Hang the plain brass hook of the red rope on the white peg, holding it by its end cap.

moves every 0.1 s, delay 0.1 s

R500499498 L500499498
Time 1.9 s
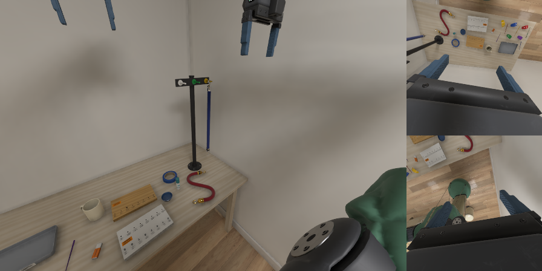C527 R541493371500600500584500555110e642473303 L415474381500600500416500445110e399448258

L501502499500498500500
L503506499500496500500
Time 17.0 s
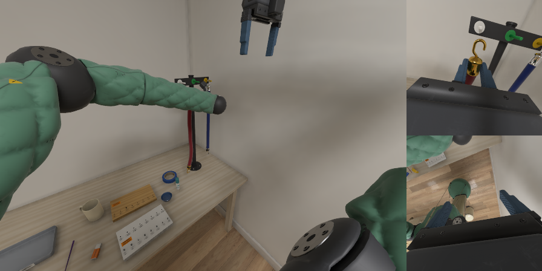C527 R541493371500600500584500555110e641472302 L481540449438500578578500562028e428506319

L493483506
L491480508
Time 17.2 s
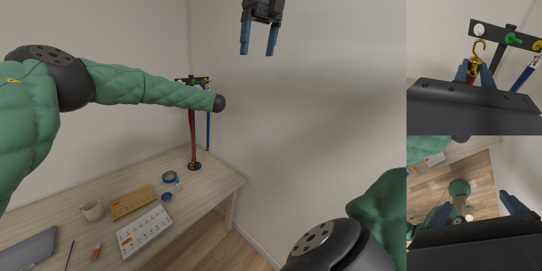C527 R541493371500600500584500555110e641472302 L480538450438500578578500562028e428506318

L489482511501499500500
L488487511
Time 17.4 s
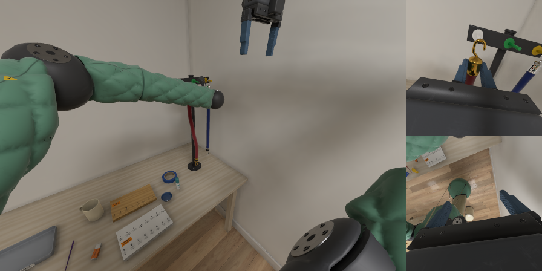C527 R541493371500600500584500555110e641472302 L478534452437500578578500563028e428505318

L489493511
L490496510
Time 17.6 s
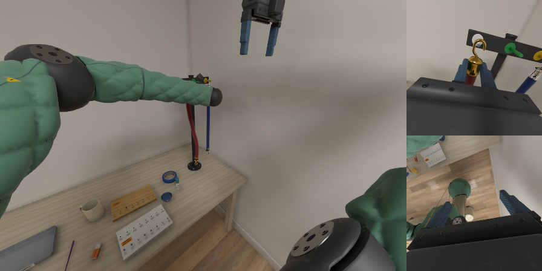C527 R541493371500600500584500555110e641472302 L476532455437500577577500563028e428505318

L490497509
L490497509
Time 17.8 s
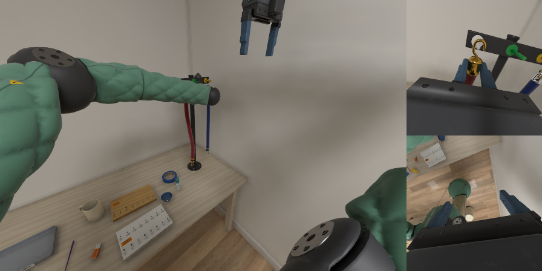C527 R541493371500600500584500555110e641472302 L474532458437500577577500563028e428507319

L490497509
L491498509
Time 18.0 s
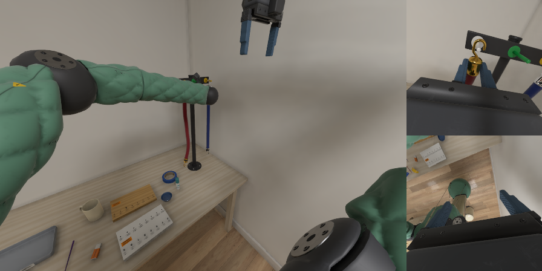C527 R541493371500600500584500555110e641472302 L472532460437500577577500563028e428507319

L491499508
L491501508
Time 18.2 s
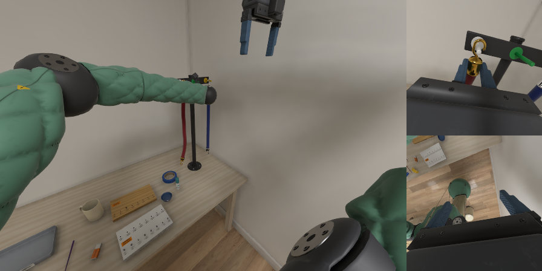C527 R541493370500600500584500555110e641472302 L470532462437499577577500563028e428509320

L494504504
L497504500
